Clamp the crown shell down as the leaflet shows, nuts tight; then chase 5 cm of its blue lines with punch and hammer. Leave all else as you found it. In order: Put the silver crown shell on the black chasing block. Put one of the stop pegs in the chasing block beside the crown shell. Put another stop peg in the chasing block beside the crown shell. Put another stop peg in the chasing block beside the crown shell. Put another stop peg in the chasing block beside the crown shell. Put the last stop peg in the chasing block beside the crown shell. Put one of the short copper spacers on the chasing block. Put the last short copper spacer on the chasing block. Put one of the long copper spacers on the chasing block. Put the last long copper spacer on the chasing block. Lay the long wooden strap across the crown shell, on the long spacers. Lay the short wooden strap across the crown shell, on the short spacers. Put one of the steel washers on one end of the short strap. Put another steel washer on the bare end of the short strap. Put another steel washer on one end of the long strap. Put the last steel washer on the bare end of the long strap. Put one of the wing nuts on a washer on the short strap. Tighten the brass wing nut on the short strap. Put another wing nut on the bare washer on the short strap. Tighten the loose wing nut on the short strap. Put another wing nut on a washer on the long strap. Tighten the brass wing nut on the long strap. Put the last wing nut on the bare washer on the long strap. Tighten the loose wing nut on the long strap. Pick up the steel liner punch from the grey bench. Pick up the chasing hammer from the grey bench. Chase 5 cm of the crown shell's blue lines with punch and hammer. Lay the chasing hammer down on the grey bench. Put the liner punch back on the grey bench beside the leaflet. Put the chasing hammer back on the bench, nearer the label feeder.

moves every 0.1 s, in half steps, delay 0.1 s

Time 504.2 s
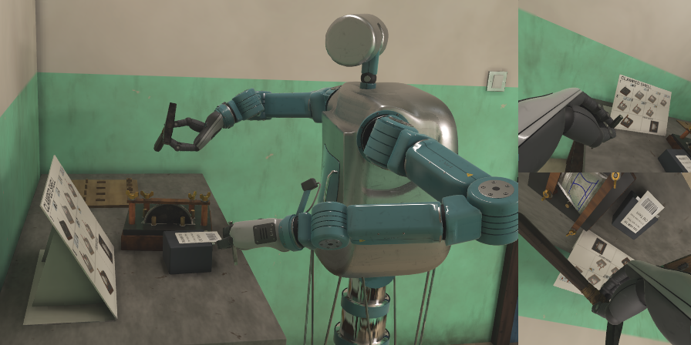C515 R450586670403485482493592461010t517534624i520559625m506558625e506580753 L495612556466546582592499539002t516461624i522444626m504444626e607580519

B494466440
B494466439
B494470446
B495476458
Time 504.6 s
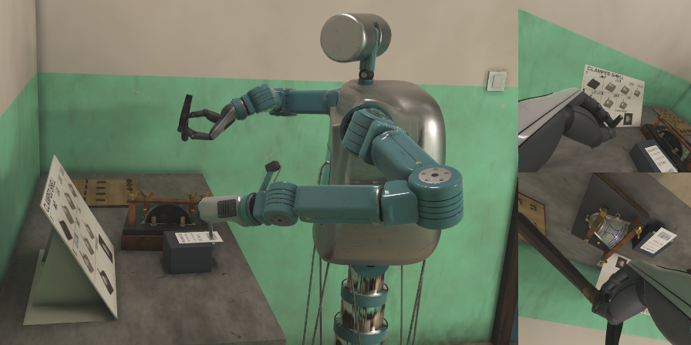C515 R458586710401485501486592462010t517534624i520559625m506558625e527580779 L482612589481547586598499522002t516461624i522444626m504444626e586580531

B498486474
hold
hold
hold
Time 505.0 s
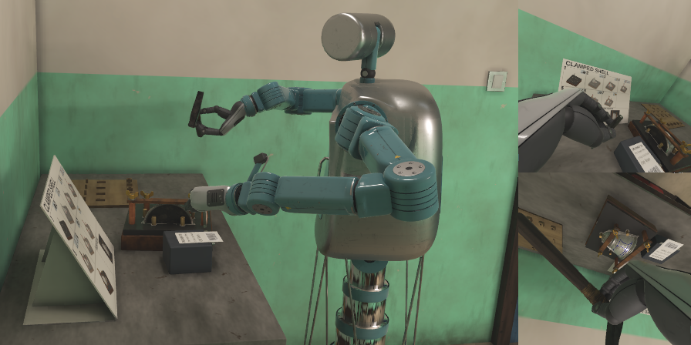C515 R463586724401485507483592463010t517534624i520559625m506558625e540580791 L478612601487547587599499515002t516461624i522444626m504444626e576580539

hold
hold
hold
hold
